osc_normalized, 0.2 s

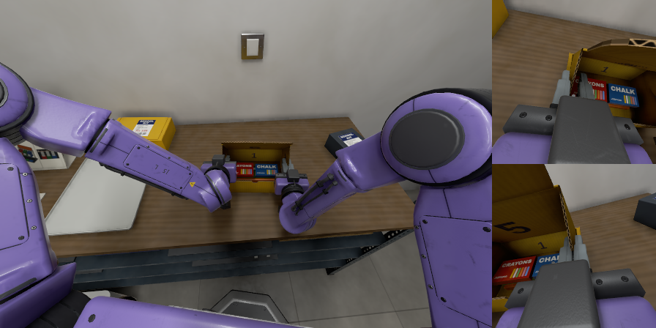R 553 -79 104, 99 10 -14, 10 -100 -1, 6. L 521 131 126, 87 9 -48, 11 -99 2, 17. Base. Head 7 49. Camera 127 9 580, 65 8 -76, 12 -99 0

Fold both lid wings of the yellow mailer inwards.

[0.000, 0.000, 0.000, 0.000, 0.000, 0.000, 1.00, -0.158, -0.016, 0.089, 0.000, 0.000, 0.000, 0.63, 0.000, 0.000, 0.000, 0.000, 0.000]
